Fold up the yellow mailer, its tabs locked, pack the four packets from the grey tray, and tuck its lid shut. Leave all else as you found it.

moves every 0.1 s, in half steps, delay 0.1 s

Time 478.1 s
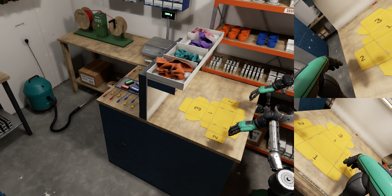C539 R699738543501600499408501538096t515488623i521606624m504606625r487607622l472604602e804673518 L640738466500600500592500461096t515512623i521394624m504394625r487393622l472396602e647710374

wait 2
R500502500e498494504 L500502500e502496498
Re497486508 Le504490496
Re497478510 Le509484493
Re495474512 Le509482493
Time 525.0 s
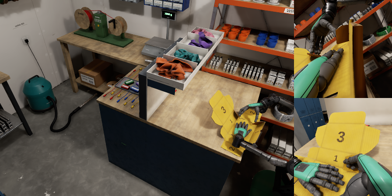C539 R682765527465575443415500552094t516495624i521607624m504602625r487603622l472602604e800754528 L671792507528589536457545422030t556396575i526357596m504346601r483355596l461377583e699742414

R512498519i500504497 Lr502512512
R526496537i500504497 Li501501501m500504505
R540492557 Ll500503504
R543490563t499498500 Lr502512513
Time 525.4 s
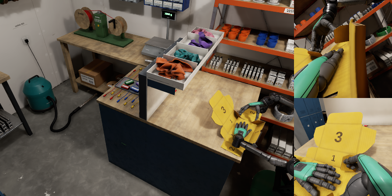C539 R686764532465575443415500552094t516496624i521607624m504602625r487603622l472602604e804753531 L671791507528589536457545422030t556396575i527357597m504346601r482355596l460377583e699742414

R537492552t499497500i500498500 Ll499503504
R522494535t499497500i500496501e517496510
R510498517i500497501 Li500501501r503513512l500501502
Li500500501r503514513
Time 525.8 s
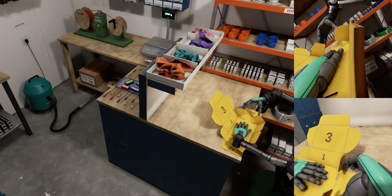C539 R693763542465574443415500552094t515492624i521602625m504602625r487603622l472602604e808751534 L671791507528589536457545422030t556396575i527357597m504346602r482355597l460377584e699742413

Lr503513512l500502503
Lr502512512l499504505
R500500500504498500500t500507500i500500499m500495500r500496500l500498501 Li499500500
R508500499514494500500t500512500i500494499m500489500r500490500l500494503 Li499503503
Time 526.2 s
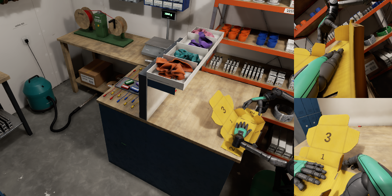C539 R693763542465575443415500552094t515492624i521600626m504602625r487603622l472602604e809751535 L671791507528589536457545422030t556396575i527356597m504346602r482355597l460377585e699743413

R518500498530490497500t500513500i500493499m500488500r500488500l501493503 Li500500499r502512511
R531500495549486495500t500506500i500494498m500490500r500489500l501493503 Li500501501m501504504
R539500492561482496500t500505500i500493499r500495500l500493503 Li500499499
R545502491567480495500r500497500l500494502 Lr503512511
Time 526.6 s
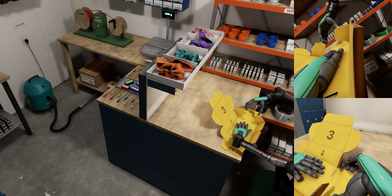C539 R699763542471588463410488543069t515505624i521591625m505588625r488589622l473593608e815749538 L671791507528589536457545422030t556396575i527357597m504347602r482355597l460377585e699743413

R547510491564480499500t500506500i500498500
R549526493556480506500t500501500i500499500
R545542491543482515500r500499500
R534558488525486527500
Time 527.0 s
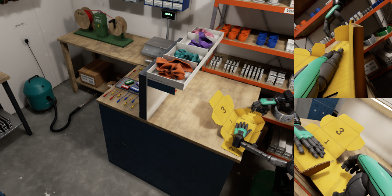C539 R708766542472596497406474523062t515510624i521587625m505587625r488587622l473588609e826745538 L671791507528589536457545422030t556396575i527356597m504347602r482355597l460377585e699743413

R514562485512490534500 Ll500503503
R489548487507498533500
R469526491505506531500 Ll500504503
R460506496503510525500
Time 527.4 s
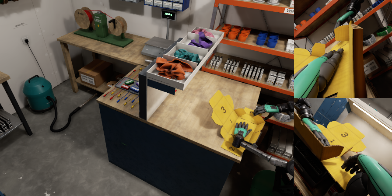C539 R710777539450586508415449513063t515508624i521586625m505587625r488587622l473588609e837743525 L671791507528589536457545422030t556396575i527356597m504347602r482355597l460377585e699743413

R464490500502508518500 Ll500504504
R474474503501506510500 Ll500502503
R482462502500498504500
R484450498498484496500 Ll500504504
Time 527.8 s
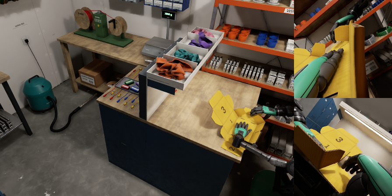C539 R703774539441580512422440516065t515506624i521586625m505587625r488587622l473588609e833747520 L671791507528589536457545422030t556396575i527356597m505347602r483355597l460377585e699743413

R483446490499470490500 Lr502512512
R478450482500458486500t501504501 Ll500504504
R475458475502450482500
R473466473502448480500t498506501e433406658
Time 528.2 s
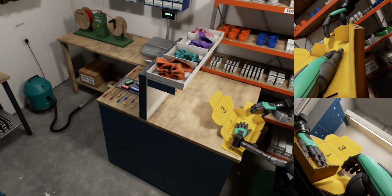C539 R700765536444583501417444500067t516504624i521586625m505587625r488587622l473588609e831740542 L671791507528589536457545422030t556396575i527356597m504347602r482355597l460377585e699742413

R471472473504448480500e420412624
R467476470504450482500t498506500e414432587
R461480466504456482500 Lm500503504
R452482457504470484500t499505500 Lr503512512l500504505
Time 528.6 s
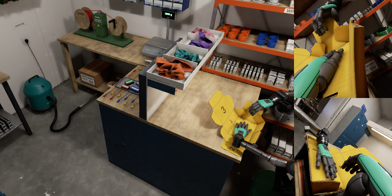C539 R695759529458590485416455468065t515507625i521586625m505587625r488587622l473588609e815724568 L671791507528589536457545422030t556396575i527356597m504347602r482355597l460377585e699743413

R449492452503484486500
R454498461503496490500t501507500 Li500501501
R465502474501502492500t502508500 Lm501502503r503511510
R483500486500504496500t502506500i500499500 Lr503510510
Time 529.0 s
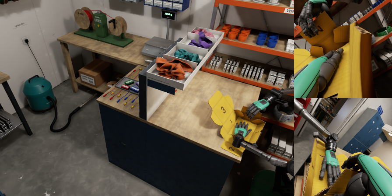C539 R686757519469594484418465456068t513503624i521586625m505587625r488587622l473588609e797729567 L671791507528589536457545422030t556396575i526356597m505347602r483355598l460377585e699743413

R494500495t502511500i500495500m500498500r500494500l500499500 Lm500502502
Rt502511501 Lm500502503r502511511
Lm500502502r502511510
Lr502510510
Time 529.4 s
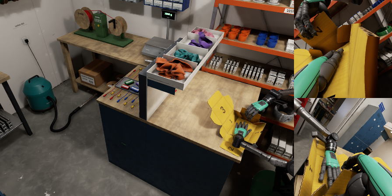C539 R685757519470594485416466457066t513503624i521582625m505585625r488582622l473587609e796729567 L671791507528589536457545422030t556396575i526357597m505346602r483355598l460377585e699743413

Lr502511510
Lm500502502l501504504
hold
hold
hold
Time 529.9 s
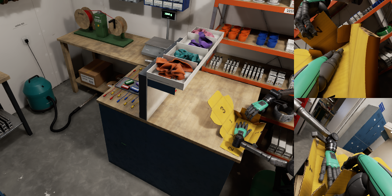C539 R685757519470594485417466456065t513503624i520582625m505585625r488581622l473587609e796729567 L671791507528589536457545422030t556396575i526357597m505347602r482355597l460377585e699743413

Lm500503503
hold
Lr502510511
Lm499502503
hold
Lr502509509
R502498504498500502500 Lm500501501r502510510
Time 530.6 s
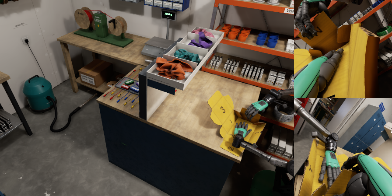C539 R685757518470594485417466456065t513503624i520582625m505585625r488581622l473587609e796729567 L671791507528589536457545422030t556396575i526357597m504346602r482355597l460377585e699743413

R514494518 Lm500502501
R534494536498502504500 Lm500501501r502509509l501504505
R558496559495510508500t501508500i500498500m500498500r500498500 Lm500503503
R575502568495520506500t501498499i500504500m499501500r500505500l500501500
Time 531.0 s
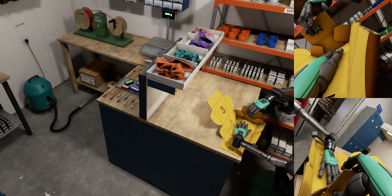C539 R689756524467593484417464458057t515511625i521581625m505585625r488581622l473587609e801727569 L671792507528589536457545422030t556396575i527356597m504346601r482354597l460376584e699743413

R584506559500526496500r500506500 Lr502511510
R578500539503524486500m500502500 Lr502511510l501504504
R544494517503514486500t500498500 Lm499503503r502511510l501504504
Ll501504505
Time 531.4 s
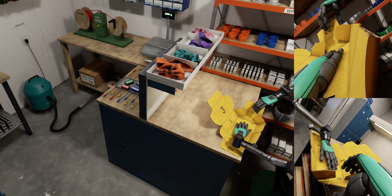C539 R706756534468594490410467472062t515508624i521585625m504586625r488586622l473588609e821713573 L671791507528589536457545422030t556396575i527356597m504347602r482355597l460377585e699743413

R498498502 Lr502512511
Lm500504504
L500500500500500500500r502511511l501504504
Lm500504505l501505505
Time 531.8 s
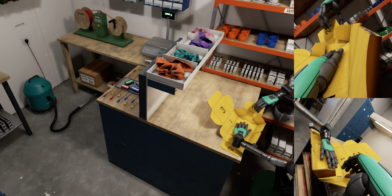C539 R706755535470595491409468473063t515507624i521585625m504586625r488586622l473588609e822712573 L671791507528588538457547423029t556396575i527357597m504349603r483358600l460378587e699743413

L500504500m500501501l501502502
Lm500497498l500503502
Lm500497497r500506506l500502501
Lm500498498r500505505l500501501
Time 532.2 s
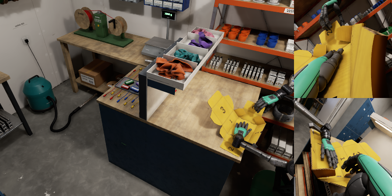C539 R706755535470595491409468473063t515507624i521585625m504586625r488586622l473588609e822712573 L671790508528588538457547423030t556396575i527357597m504347603r484359602l461381589e699743413

R504498498500500496500
R512492497503500490500 Lm500501500r500505504l500501501
R518470498505502487500 Lr500504504l500499499
R519444496503502486500 Lm500497496r499503503l500499498
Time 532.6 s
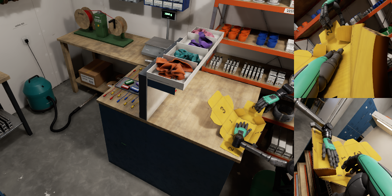C539 R708754534474596492408473472063t515507624i521585625m504586625r488586622l473588609e822711573 L671790507528588538457547423028t556396575i527357597m504350606r484359601l461380588e699743413

R511422495503500490500 L500500498m500496495r499502502
R502408498503498494500 L500490498m500496494r499502502l500498498
R486418497503494494500 L498472496496500502500m500500499l499499499
R467440490503486492500 L495452491496500502500r499499499l499499499
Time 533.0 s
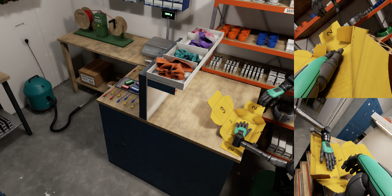C539 R710737534480598495406480471063t515507624i521585625m504586625r488586622l473588609e820706576 L671789507528589537457546422029t556396575i527357597m504349605r483360602l461378586e699743413

R444470482505478490500 L485444472493498505500m500501500r500496496
R426494476507472489500 L472448447489498509500m500496494r500496495
R419506471507468487500 L460452425487496513500r500497497
R419508471510468485500 L455454415486496515500
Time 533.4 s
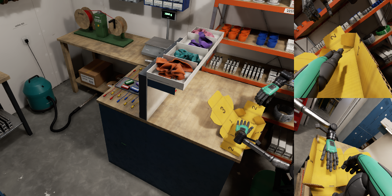C539 R696732529490599496413490452063t515507624i521585625m504586625r488586622l473588609e792717575 L665777497521593530456537418028t556396575i527357597m504350607r482356598l460378585e696739402

R421508471510468485500 L457458413485490508500
R424508474509470487500 L460462419486482500500m500501500
R436508477507474491500 L467464432491468491500m500497496
R455506485505482494500 L474468441494456481500
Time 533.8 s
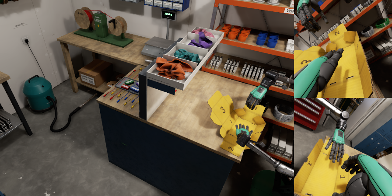C539 R680734524501600501426501433063t515507624i521585625m504586625r488586622l473588609e768716568 L656769480516596524468528410027t556396575i527357597m504352608r482355597l460378585e696733388

R477502491502490496500 L480472448497450474500e523480436
R492500497 L481472450499446472500
L481472450499444472500
L481472448499446472500
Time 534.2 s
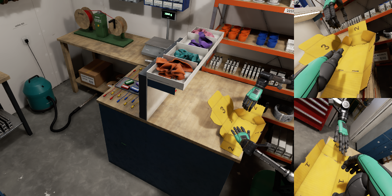C539 R677735523503600502429504430063t515507624i521585625m504586625r488586622l473588609e764715566 L652762468524592531511529405028t556396575i527357597m504350606r482355597l460378585e701729374

L481472450499446472500
L481474452499448472500m500501500
L486478460499456476500m500497496
L491484471498468482500
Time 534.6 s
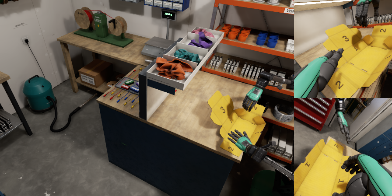C539 R677735523503600502429503430063t515507624i521585625m504586625r488586622l473588609e764715566 L649757459529587539547523415027t556396575i527357597m504352608r482355597l460378585e706724365

L494492483499482490500
Lm500496495
hold
L500500500500500500500
hold
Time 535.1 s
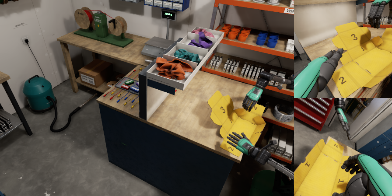C539 R677735523503600502429503430063t515507624i521585625m504586625r488586622l473588609e764715566 L647756457530586542558519421028t556396575i527357597m504350606r482355597l460378585e709721361

Lm500501500
Lm500497496
hold
R500498500
Lm500496495
hold
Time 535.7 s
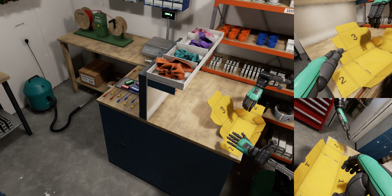C539 R677735523503600502429503430063t515507624i521585625m504586625r488586622l473588609e764715566 L648756457530586542558519421028t556396575i527357597m504350606r482355597l460378585e709721361

hold
Lm500497496
Lt512509505i499505506r500501501
Lt523535522i497515515m500509507r501506506l501501502
Lt511565539i495529523m500526516r503519516l503504505
Lt474585543i496529519m500538515r504523517l507510511
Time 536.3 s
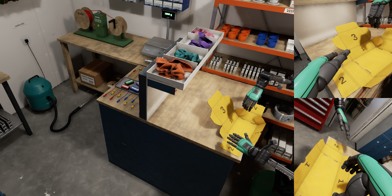C539 R677735523503600502429503430063t515507624i521585625m504586625r488586622l473588609e764715566 L648756457530586542558519421048t576430597i523372613m504362617r484363606l461379587e709721361

Lt445579527m500529508r504527515l511518515
Lt453550509i499509504l508513511
Lt471525498m500506501r501512504l504506505
Lt487510497l501502502
